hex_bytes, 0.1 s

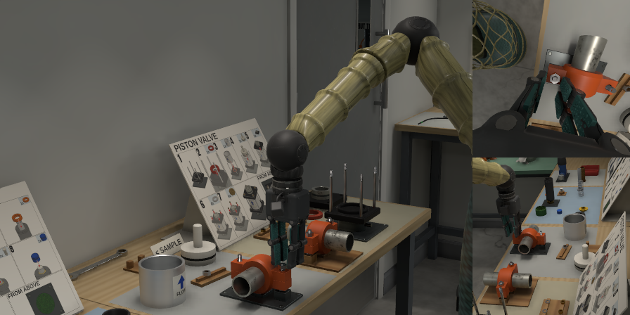R 98 584 1540, 0 100 0, -79 0 61, 27. Camera 683, 0 23 97, 100 2 0

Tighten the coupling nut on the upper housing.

7FE8037F68037F97D6FF7
